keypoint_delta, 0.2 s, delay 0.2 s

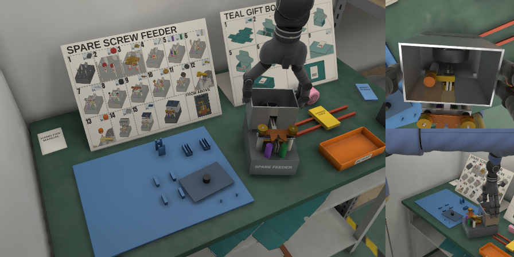R 218 575 729, -1 100 0, 100 1 -3, 118, tips 0 -71 178, 15 70 179, -15 70 179. Base. Camera 734, 0 69 73, 100 0 0

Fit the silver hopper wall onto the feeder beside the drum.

R499503501516501498486499499t500513501i500489501m500488501 B500500500
